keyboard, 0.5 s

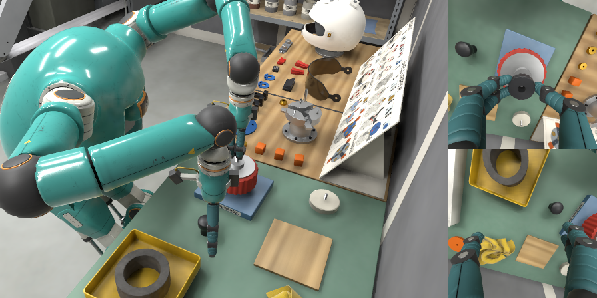R 4 609 522, 1 100 1, -1 -1 100, 126, tips 0 -75 146, 12 74 147, -12 74 147. L 64 639 794, 1 100 1, 20 -1 98, 34, tips 0 26 145, 12 -25 146, -12 -25 146. Base. Camera 800, 3 63 78, 100 -4 0

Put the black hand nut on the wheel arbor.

L> f8 w1 x14
